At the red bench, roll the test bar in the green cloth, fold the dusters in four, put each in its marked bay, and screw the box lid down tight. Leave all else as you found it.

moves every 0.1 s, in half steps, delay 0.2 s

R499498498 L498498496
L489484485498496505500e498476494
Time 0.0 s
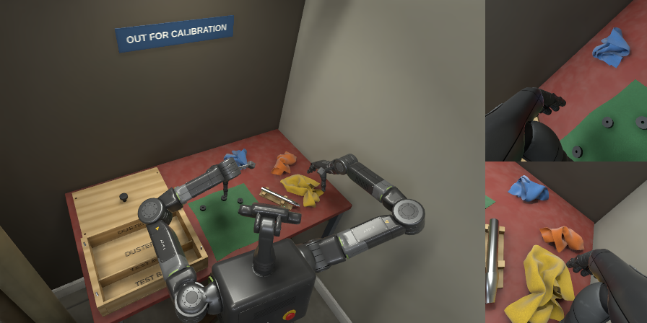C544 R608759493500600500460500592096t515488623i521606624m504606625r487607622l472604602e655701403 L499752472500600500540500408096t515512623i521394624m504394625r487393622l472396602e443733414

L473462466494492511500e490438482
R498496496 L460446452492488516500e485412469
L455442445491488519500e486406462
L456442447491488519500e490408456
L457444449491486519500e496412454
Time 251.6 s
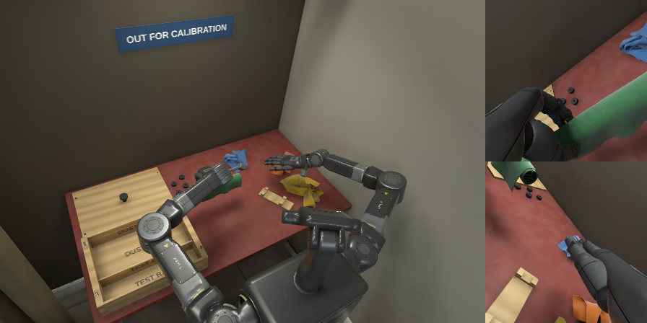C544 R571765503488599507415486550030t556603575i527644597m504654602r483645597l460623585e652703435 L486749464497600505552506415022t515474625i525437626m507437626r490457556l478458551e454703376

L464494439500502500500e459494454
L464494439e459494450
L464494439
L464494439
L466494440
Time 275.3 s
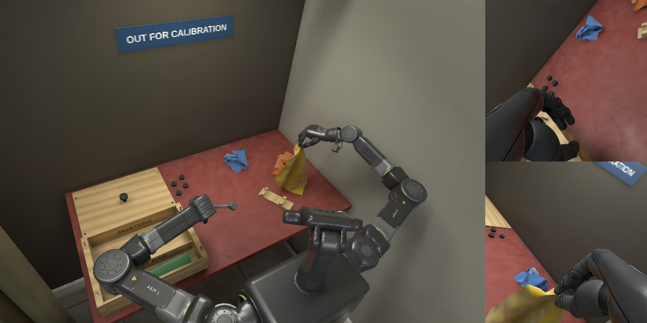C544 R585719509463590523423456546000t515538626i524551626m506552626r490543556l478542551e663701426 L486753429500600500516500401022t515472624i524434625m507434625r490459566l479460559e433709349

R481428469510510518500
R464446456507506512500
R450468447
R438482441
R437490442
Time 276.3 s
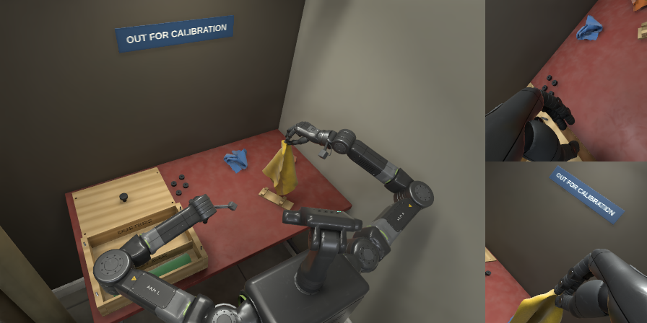C544 R563700488453582534433442547000t515538626i524551626m506552626r490543556l478542551e666699423 L486753429500600500516500401022t515472624i524434625m507434625r490459566l479460559e433709349

R436494440
R436494440
R439494443
R462496462
R485496485
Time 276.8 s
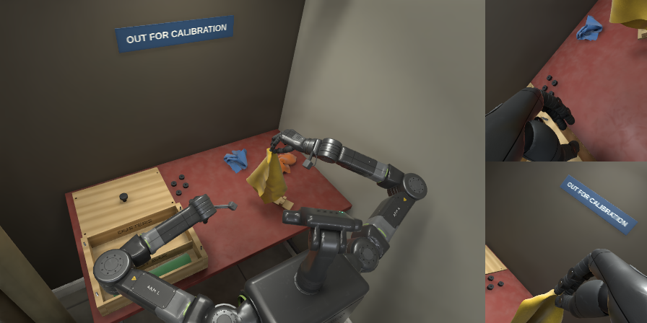C544 R547699473453582534433443548000t515538626i524551626m506552626r490543556l478542551e660695428 L486753429500600500516500401022t515472624i524434625m507434625r490459566l479460559e433709349

hold
hold
R501498497
hold
hold
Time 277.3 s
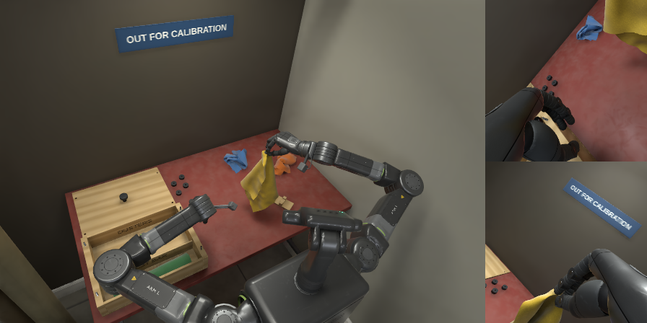C544 R543699470453582534433443548000t515538626i524551626m506552626r490543556l478542551e657693430 L486753429500600500516500401022t515472624i524434625m507434625r490459566l479460559e433709349

hold
hold
hold
hold
hold
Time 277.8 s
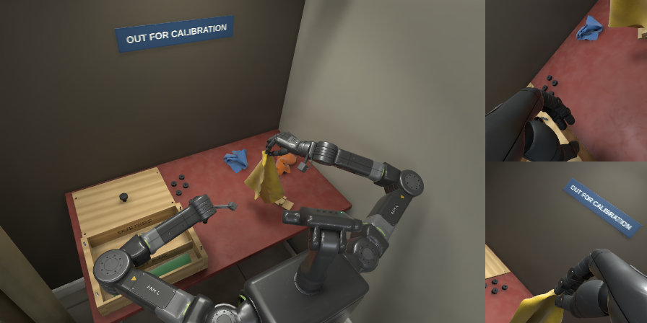C544 R543699470453582533433443548000t515538626i524551626m506552626r490543556l478542551e657693430 L486753429500600500516500401022t515472624i524434625m507434625r490459566l479460559e433709349

hold
hold
hold
hold
hold
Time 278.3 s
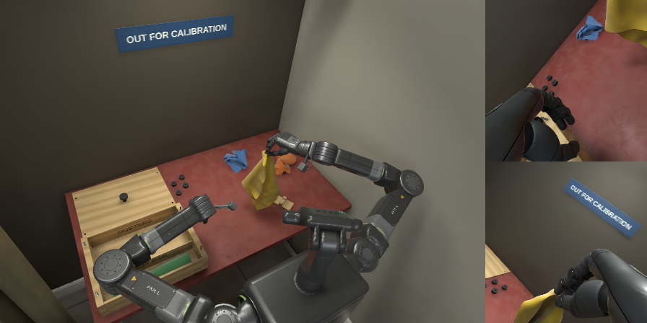C544 R543699470453582533433443548000t515538626i524551626m506552626r490543556l478542551e657693430 L486753429500600500516500401022t515472624i524434625m507434625r490459566l479461559e433709349

hold
hold
hold
hold
hold
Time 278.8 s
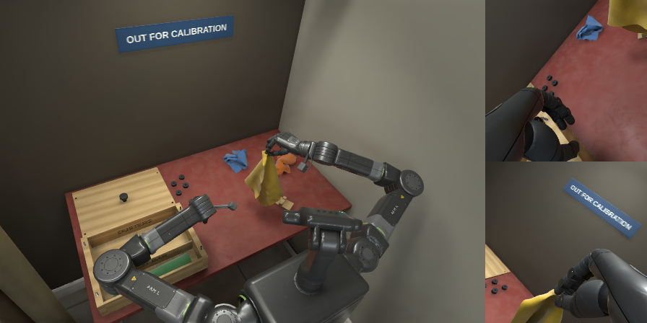C544 R543699470453582533433443548000t515538626i524551626m506552626r490543556l478542551e657693430 L486753429500600500516500401022t515472624i524434625m507434625r490459566l479460559e433709349

hold
hold
hold
hold
hold
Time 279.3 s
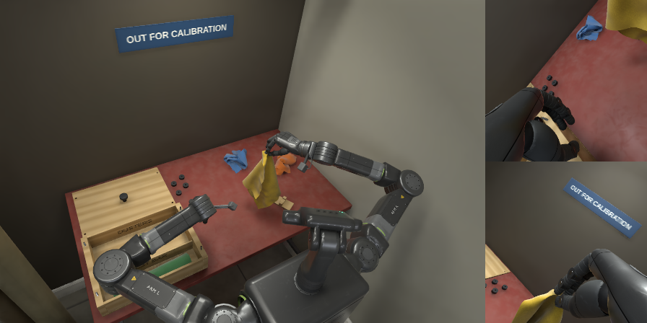C544 R543699470453582533433443548000t515538626i524551626m506552626r490543556l478542551e657693430 L486753429500600500516500401022t515472624i524434625m507434625r490459566l479460559e433709349

hold
hold
hold
hold
hold
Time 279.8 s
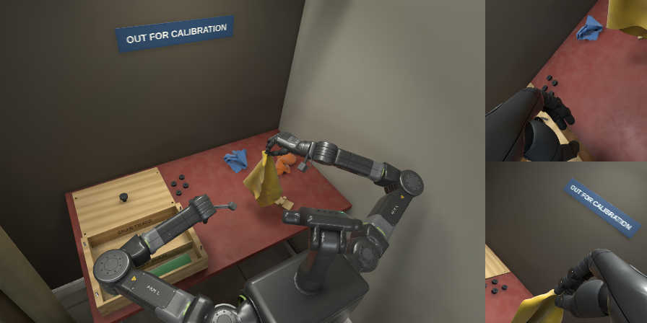C544 R543699470453582533433443548000t515538626i524551626m506552626r490543556l478542551e657693430 L486753429500600500516500401022t515472624i524434625m507434625r490459566l479460559e433709349

hold
hold
hold
hold
hold
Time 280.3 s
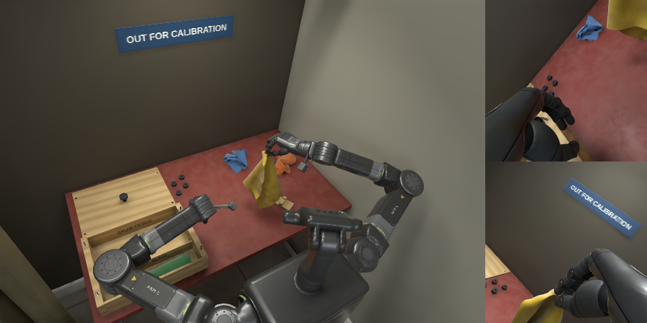C544 R543699470453582533433443548000t515538626i524551626m506552626r490543556l478542551e657693430 L486753429500600500516500401022t515472624i524434625m507434625r490459566l479460559e433709349

hold
hold
hold
hold
hold
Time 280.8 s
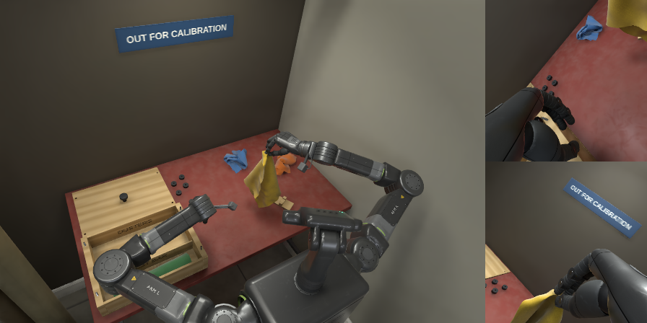C544 R543699470453582533433443548000t515538626i524551626m506552626r490543556l478542551e657693430 L486753429500600500516500401022t515472624i524434625m507434625r490459566l479460559e433709349

hold
hold
hold
hold
hold
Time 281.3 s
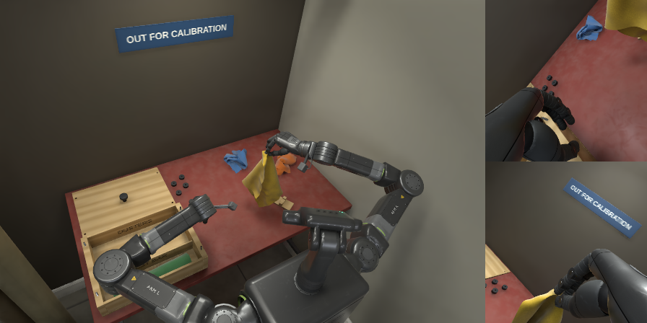C544 R543699470453582533433443548000t515538626i524551626m506552626r490543556l478542551e657693430 L486753429500600500516500401022t515472624i524434625m507434625r490459566l479460559e433709349

hold
hold
hold
hold
hold
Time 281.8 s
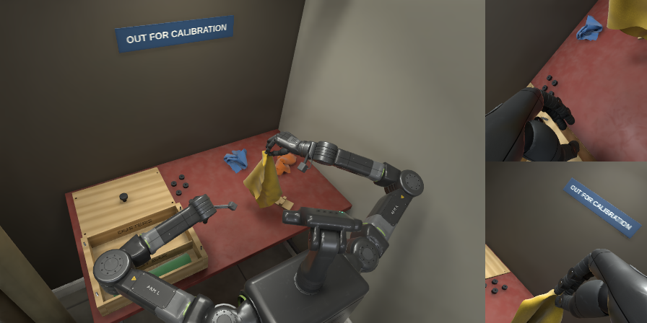C544 R543699470453582533433443548000t515538626i524551626m506552626r490543556l478542551e657693430 L486753429500600500516500401022t515472624i524434625m507434625r490459566l479460559e433709349

hold
hold
hold
hold
hold
hold
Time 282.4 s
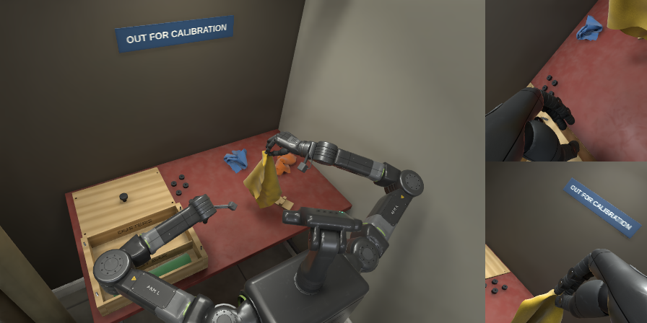C544 R543699470453582533433443548000t515538626i524551626m506552626r490543556l478542551e657693430 L486753429500600500516500401022t515472624i524434625m507434625r490459566l479460559e433709349

hold
hold
hold
hold
hold
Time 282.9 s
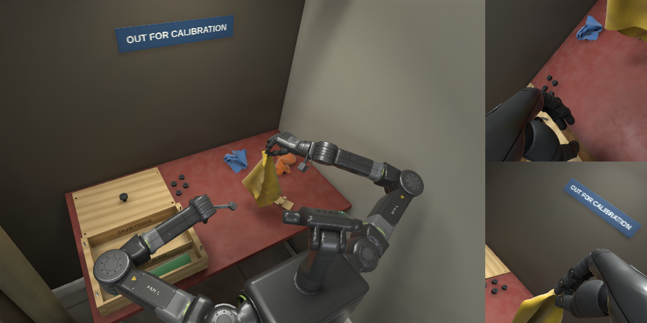C544 R543699470453582533433443548000t515538626i524551626m506552626r490543556l478542551e657693430 L486753429500600500516500401022t515472624i524434625m507434625r490459566l479460559e433709349

R498494496 L512490503506494489500t500505500i500495500m500495500
R498490496e499490498 L524482511510488478500t500511500i500489500m500490500
R498486496 L532480515513486473500m500490500
R499486498 L532480515513486473500
R499488498 L532480515515484474500
R500488496 L531480517515484474500
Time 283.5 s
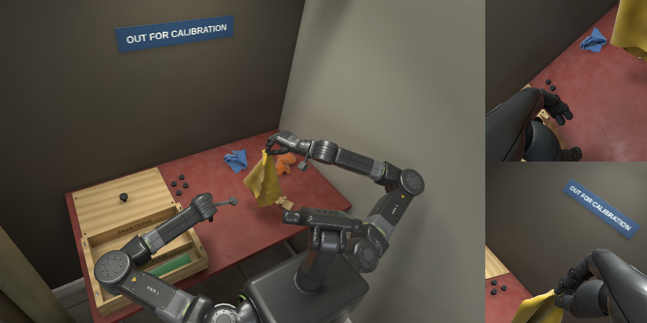C544 R543697470453582534433443548000t515538626i524551626m506552626r490543556l478542551e657692430 L491750432514599507524504403042t515481625i524424626m507425625r490459566l479460559e433711349

R500488496 L532482515513484473500
R499488498 L532482515513484473500
R499488498 L532480515515484474500
R498488496 L530482515515486474500
R498488496 L532482515514486472500e508520510
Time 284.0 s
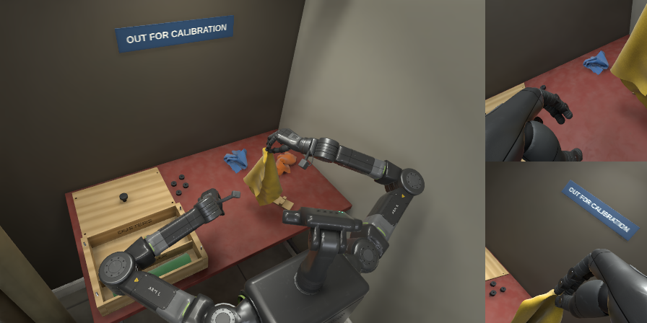C544 R543695470453582534433443548000t515538626i524551626m506552626r490543556l478542551e657691430 L501745437535591522540507408044t515483624i524424625m507423625r490459566l479460559e435716351

R499488498 L532482515513484473500
R499488498 L532482515513484473500
R498488496 L532482515513484475500
R498486496 L532482515515484474500
R498486496 L534482514515486474500
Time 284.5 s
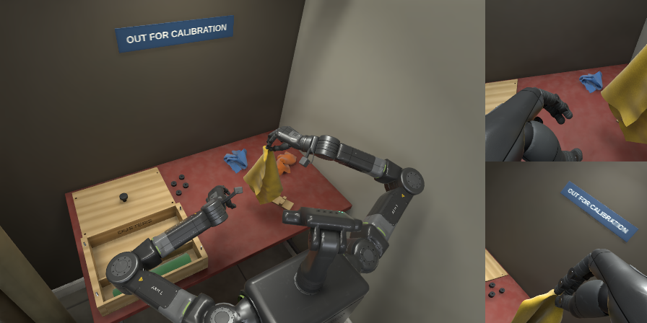C544 R543693470453582533433443548000t515538626i524551626m506552626r490543556l478542551e656690430 L510740443551577538554507416044t515483624i524423625m507423625r490459566l479460559e438722355

R498488496 L534484514514486472500
R498488496 L534484514513484473500
R498488496 L534484514513484473500
R498488496 L531484513514486477500e528530521
L518488507509490485500e519518514
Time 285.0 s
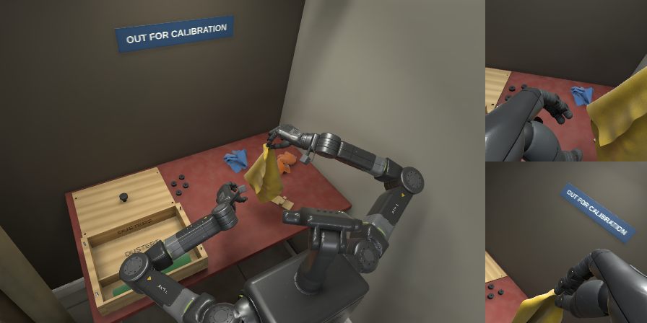C544 R543690470453582534433443548000t515538626i524551626m506552626r490543556l478542551e656689430 L519735448560559554566502425044t515483624i524423625m507423625r490459566l479461559e444732360

L504494500504496494500e509508505
hold
R498498496
hold
hold
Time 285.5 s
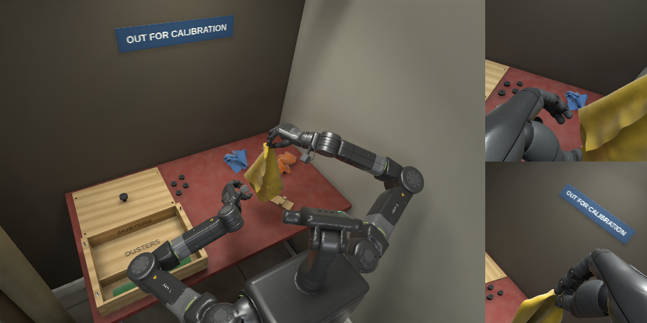C544 R543689470453582533433443548000t515538626i524551626m506552626r490543556l478542551e655689430 L523733450562550561570500429044t515483624i524423625m507423625r490459566l479460559e448736362

hold
hold
hold
hold
hold
hold
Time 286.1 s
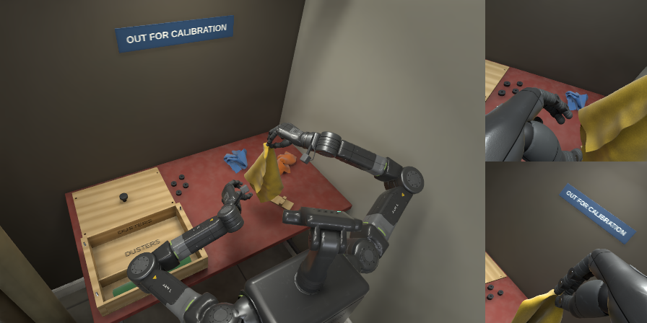C544 R543689470453582533433443548000t515538626i524551626m506552626r490543556l478542551e656689430 L523733450562550560570500428044t515483624i524423625m507423625r490459566l479460559e448736362

L502500499500498500500t500499500i500501500m500501500
L513506505500488500500t500498500i500502500m500502500
L526514511500476500500t500494499i500503499
L534518514500472500500t500498500i500502500m500502500
L535520516500470500500t500498500e565516551
L533520517500470500500t501494499i499503500m499504499r500500499l500500499e568510547
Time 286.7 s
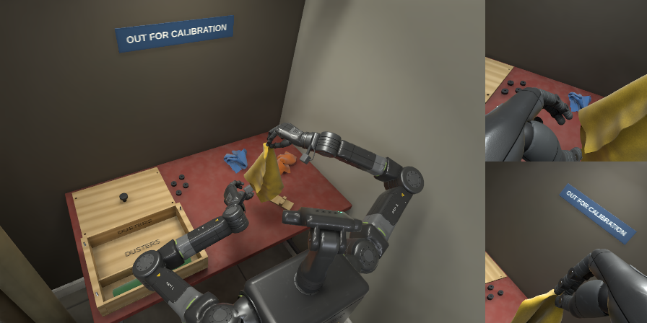C544 R543689470453582534433443548000t515538626i524551626m506552626r490543556l478542551e656689430 L525735451557550565575500434040t515480624i524425625m507425625r490459566l479460559e453738367

L530518515500468500500t501500500i500501500m500501500r500501500l500501500e571510546
L530518515500468500500t500495499i500503499m500503499
L529520518501472502500t499502500i500501500m500501500r500500501l500500501
L523518525501482502500t500497500i500502500m500502500r500499500
L516518528t501492499i500504500m500503500r500500497l500499498e527488519
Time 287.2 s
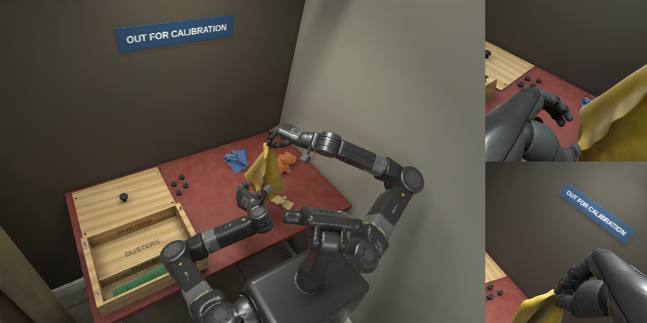C544 R543689470453582533433443548000t515538626i524551626m506552626r490543556l478542551e655689431 L533741456537550578590500457033t516476624i524428625m506428625r490460566l479461559e470742378

L509518531t501488498i499506499m500505499r500500497l501500497e507472517
L506516530t500504501i500498501m500499501r500500501l500500501e503468516
L501510519i500496501m500497501r500500502l500500502e502480510
Ll500500502e502492504
Lr500500501
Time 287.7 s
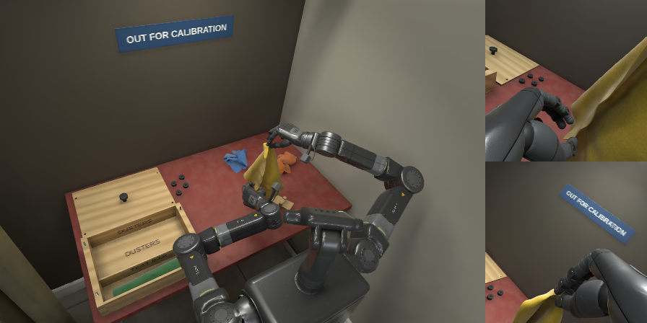C544 R543689470453582534433443548000t515538626i524551626m506552626r490543556l478542551e655689431 L537746464530550581594500465020t516468623i523433625m506432624r490460564l479461558e478739384

hold
hold
hold
hold
L498496496
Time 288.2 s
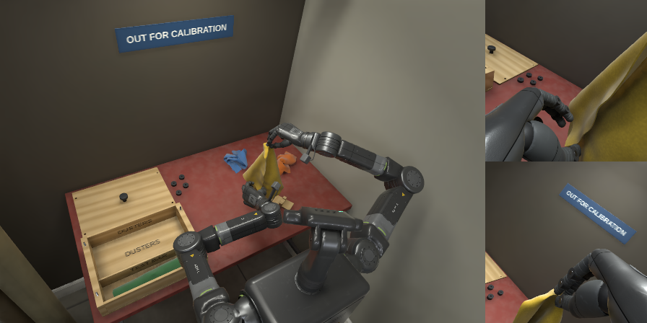C544 R543689470453582533433443548000t515538626i524551626m506552626r490543556l478542551e655689430 L537746465530550581594500465033t515477625i523429626m506429625r490460566l479461560e478738384

hold
hold
hold
hold
hold
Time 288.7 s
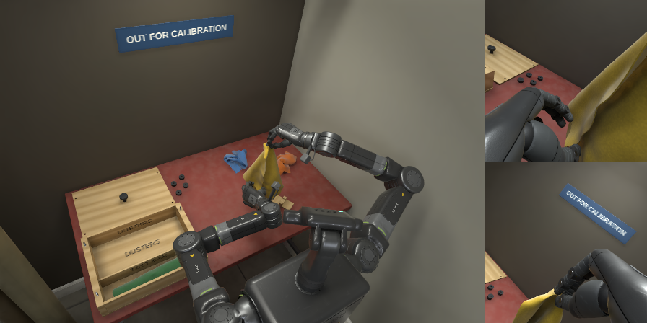C544 R543689470453582533433443548000t515538626i524551626m506552626r490543556l478542551e655689430 L537746465530550581594500465033t515477625i523429626m506429625r490460566l479461560e478737384

hold
hold
hold
hold
hold
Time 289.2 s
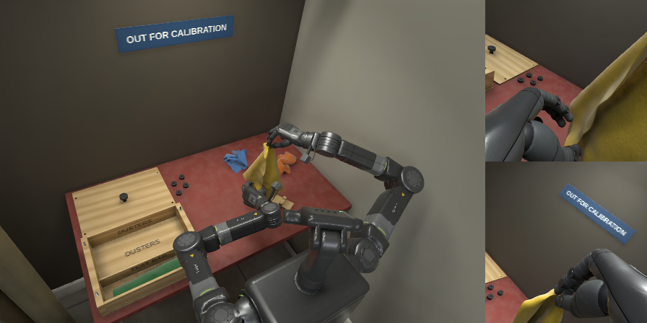C544 R543689470453582533433443548000t515538626i524551626m506552626r490543556l478542551e655689430 L537746465530550581594500465033t515477625i523429626m506429625r490460566l479461560e478737384

hold
hold
hold
hold
hold
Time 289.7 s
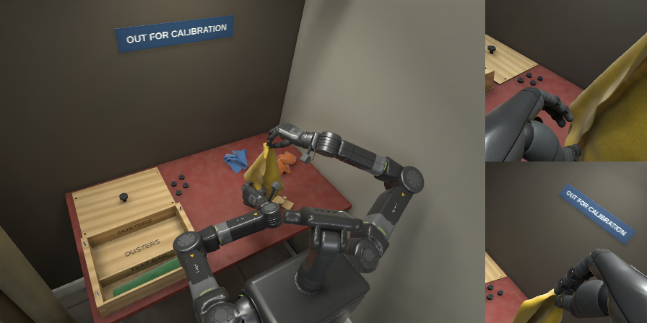C544 R543689470453582533433443548000t515538626i524551626m506552626r490543556l478542551e655689430 L537746465530550581594500465033t515477625i523429626m506429625r490460566l479461560e478737384

hold
hold
hold
hold
hold
